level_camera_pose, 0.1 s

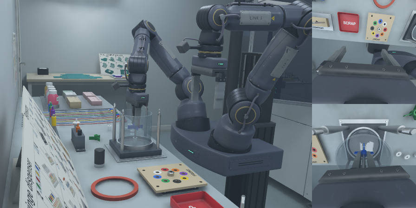R -64 309 1184, 0 100 0, -46 0 89, 17. L 147 150 848, 0 100 0, -39 0 92, 110. Base. Camera 432, 1 19 98, 100 -5 0
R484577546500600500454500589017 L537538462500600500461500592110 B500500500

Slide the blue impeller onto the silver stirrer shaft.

R484577546500600500454500589030
